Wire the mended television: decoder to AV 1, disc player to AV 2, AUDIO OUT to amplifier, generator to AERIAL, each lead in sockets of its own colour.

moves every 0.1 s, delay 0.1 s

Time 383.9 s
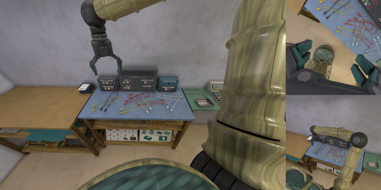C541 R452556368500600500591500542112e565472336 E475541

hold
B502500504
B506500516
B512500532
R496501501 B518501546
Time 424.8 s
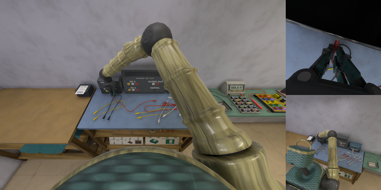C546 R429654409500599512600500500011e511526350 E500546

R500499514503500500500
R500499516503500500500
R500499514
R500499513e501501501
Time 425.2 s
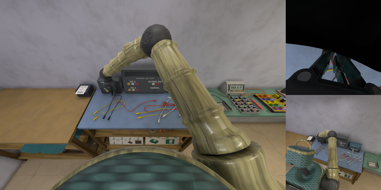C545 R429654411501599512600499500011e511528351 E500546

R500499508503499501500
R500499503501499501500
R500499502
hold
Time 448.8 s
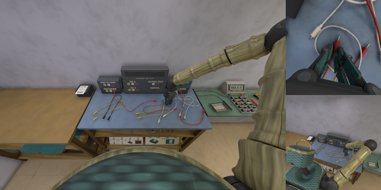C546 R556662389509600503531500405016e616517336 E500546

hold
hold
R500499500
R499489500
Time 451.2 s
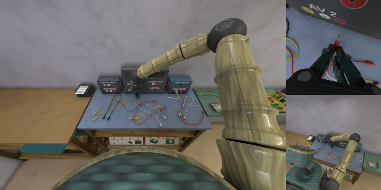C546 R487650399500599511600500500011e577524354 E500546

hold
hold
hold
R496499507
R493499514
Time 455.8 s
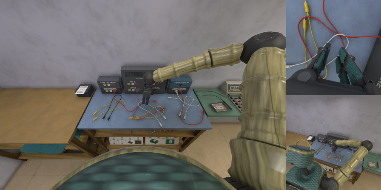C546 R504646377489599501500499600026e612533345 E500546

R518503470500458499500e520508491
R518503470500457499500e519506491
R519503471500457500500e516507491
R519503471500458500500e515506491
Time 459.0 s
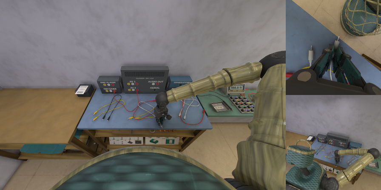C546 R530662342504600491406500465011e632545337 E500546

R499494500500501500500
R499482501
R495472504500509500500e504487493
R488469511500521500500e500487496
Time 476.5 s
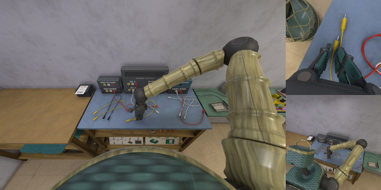C546 R491660349491600497476500597020e598539354 E500546

R500510500e497506502
R499504500e499503501
Re500501501
hold
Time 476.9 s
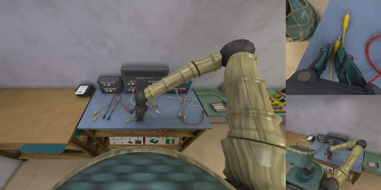C546 R491662349491600497476500597020e598541354 E500546

hold
R500501500500499500480
hold
R499500500500500500500
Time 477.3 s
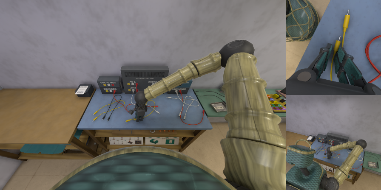C546 R491662349491600498475500597012e598541354 E500546

R499500499
hold
hold
R500493500
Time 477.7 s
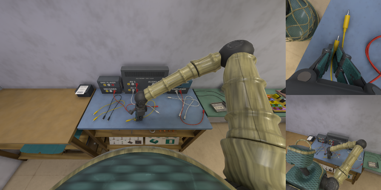C546 R491662349491600498475500597011e597541354 E500546

R499482501500501500500
R489474505500509500500e497486497
R472474511500522500500e481486502
R458478518500532500500e465486507
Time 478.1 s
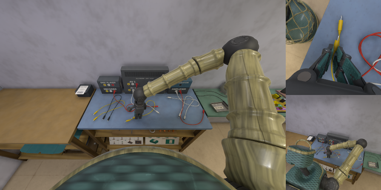C546 R485653351490600499491500600011e594535354 E500546

R451482521500538500500e455490510
R450483522500540500500e453489509
R452484523501540501500e453488506
R464479526501539501500e465486501
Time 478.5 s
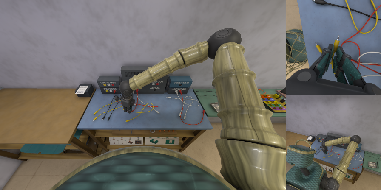C546 R464645360491600504547500588011e575530357 E500546

R484472531501537501500e484481495
R501469536501536501500e499480492
R511472540501536501500e505482492
R514477543500536500500e504485493
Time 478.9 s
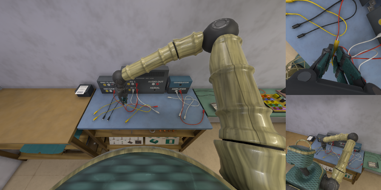C546 R461635373494599509583500556011e571524356 E500546

R515480544500536500500e502487494
R513497538501532499500e497496499
R510525531501524499500e490510506
R506543523501515500500e487521510
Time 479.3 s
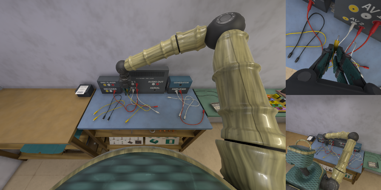C546 R467633392499599510600500507011e570522355 E500546

R502544518501507500500e490524511
R501534514501502500500e491521509
R500526510e493517507
R500518507
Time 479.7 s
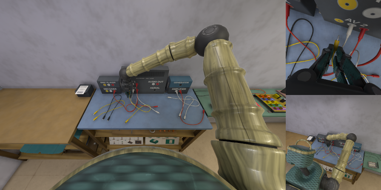C546 R468647398500599511600500500011e567529358 E500546

hold
hold
hold
hold
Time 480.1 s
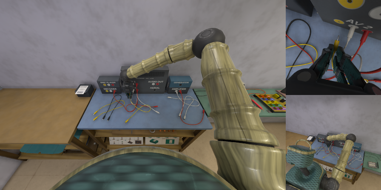C546 R468650399500599511600500500011e566532359 E500546

hold
R499500500
hold
R499500499
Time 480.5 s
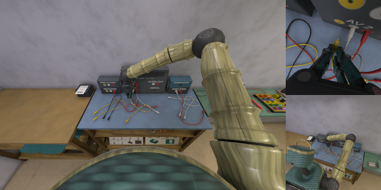C546 R468650399500599511600500500011e566532359 E500546

hold
hold
R496499507
R493499514
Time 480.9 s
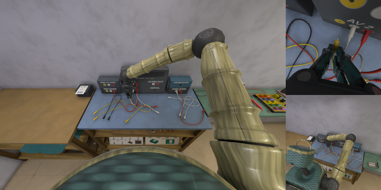C546 R468650400500599511600500501011e565532359 E500546

R494499516
R497500514e498507502
R499499511e500507502
R500500509
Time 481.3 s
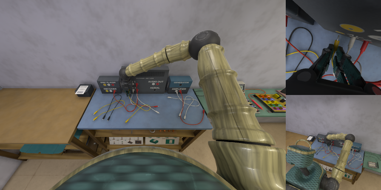C546 R466650406500599511600500500011e563535360 E500546

R500499507501500500500
R500500506
hold
hold
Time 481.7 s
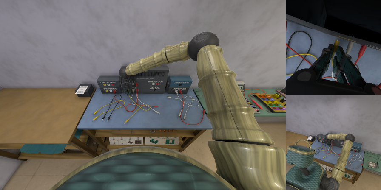C546 R466650409500599511600500500011e563535360 E500546

R499499501501500500500
hold
R499499502
R500499506502500500500
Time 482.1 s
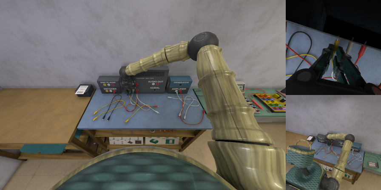C546 R466650409500599512600500500011e563535360 E500546

R500500510
R500500514503500500500
R500500515
R500500514503500501500
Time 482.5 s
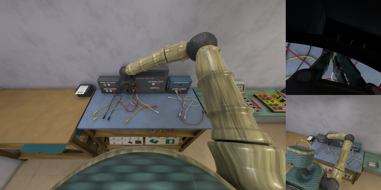C545 R466650411501599512600499500011e562536361 E500546

R500500513
R501500508503500501500e503500500
R501500503501500500500e504501500
hold
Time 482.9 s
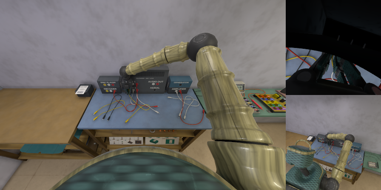C546 R466650410500599511600500500011e563537361 E500546

R500500502
hold
hold
R501500503501500500515
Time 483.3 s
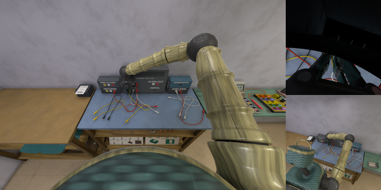C546 R466650410500599511600500500011e563536361 E500546

hold
hold
hold
R500495498
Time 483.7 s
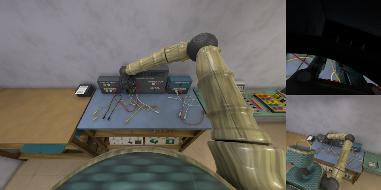C546 R466650411500599512600500500026e563536361 E500546

R500485495
R497472490500494500500
R493461485500485500500e511482493
R489458480499476500500e514484493
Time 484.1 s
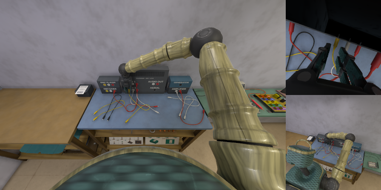C546 R465639407499599512599500510026e565530358 E500546

R486461478499468500500e512487494
R483473475499463500500e508496498
R482490473499461500500e505507502
R482504473499460500500e501515505
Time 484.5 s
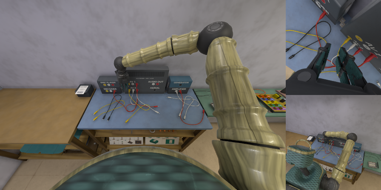C546 R459628398494599510585500552026e569527357 E500546

R482511473499460500500e498520507
R482514473500460500500e496520507
R482514473500459500500e493519507
R482515473499459500500e491520507
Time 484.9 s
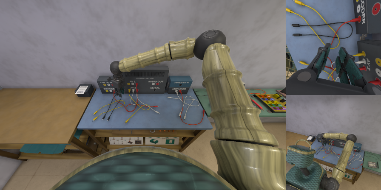C546 R450633385490599504533500594026e567535360 E500546

R483514473499460500500e489521507
R483515472500460500500e488520506
R482514472500459500500e486520506
R482514474500460500500e484518505
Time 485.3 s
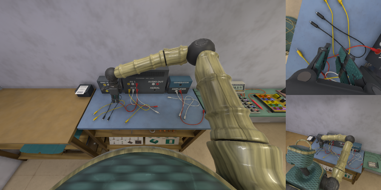C546 R444638374490599498481500598026e564542362 E500546

R483515474500460500500e482519505
R483515473500460500500e480518504
R483514473500460500500e479516503
R483514474500461500500e477515502
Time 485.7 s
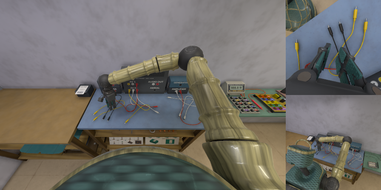C546 R435646362494599492424500565026e553551364 E500546

R484513475500462500500e478517502
R487511479500468500500e481512501
R490508485500478500500e485507500
R494504491500487500500e492504500
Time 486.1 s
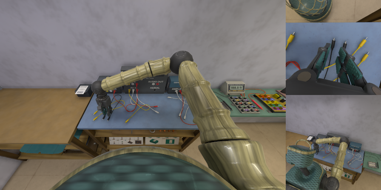C546 R430650353498600490403500526026e547556365 E500546

Re497502500
hold
hold
R500500500
R502505502
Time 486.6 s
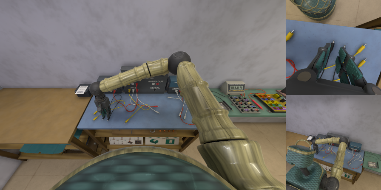C546 R429651352499600490402500519026e544556365 E500546

R505512506
R506518509e506513502
R506520507
R504519504
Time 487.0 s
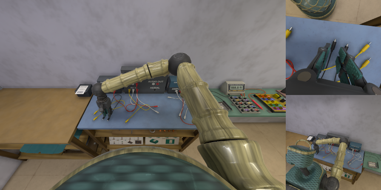C546 R431657354498599490402500519026e546561365 E500546

R501515501
R500510500
R500505500
hold
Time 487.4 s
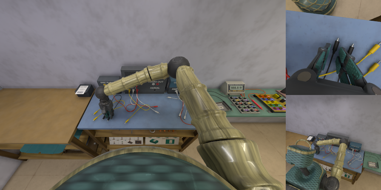C546 R432662355498599490402500519026e545563365 E500546

hold
R500502500500501500474
hold
hold
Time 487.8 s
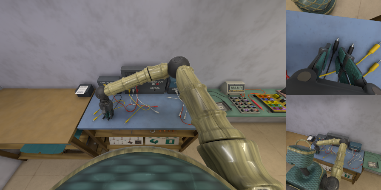C546 R432662355498600491402500520012e545563365 E500546

R500501500
R500495500e502500500
R501484500e505494500
R509476500500508500500e513484499
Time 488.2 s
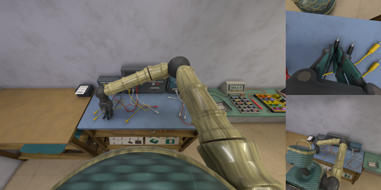C546 R432661355498600490402500520011e546563365 E500546

R523475501500522500500e529480499
R536481502500532500500e542482498
R543487503499538500500e546480496
R545492502499541500500e547482494
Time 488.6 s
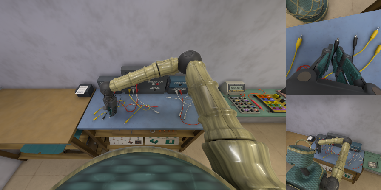C546 R445651356494600492419500559011e562553364 E500546

R544491502499542500500e547483492
R545492503499542500500e546483490
R546493504499542500500e545481487
R547493505500541499500e545484486
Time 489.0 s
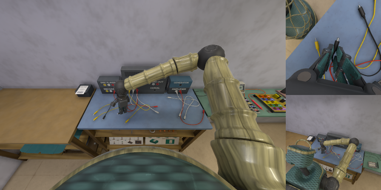C546 R465648357489599497469500595011e582545360 E500546

R547493506500541499500e545486484
R548494508499541500500e544486482
R549495510499541500500e544487480
R550495511500541500500e543490479
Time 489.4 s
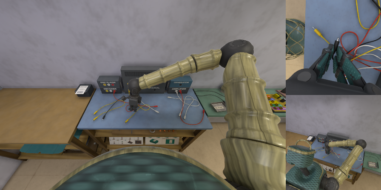C546 R486645361489599503529501596011e602540352 E500546

R549495511500540499500e540492479
R550496512500540499500e539494478
R551496514500540499500e539495476
R551496514500540500500e537497475
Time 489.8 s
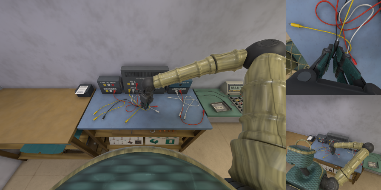C546 R508644366492599509578501562011e620537342 E500546

R550496514500539500500e535498475
R547496516500537499500e531499477
R543497520500535499500e523500481
R530499531500526499500e509501492
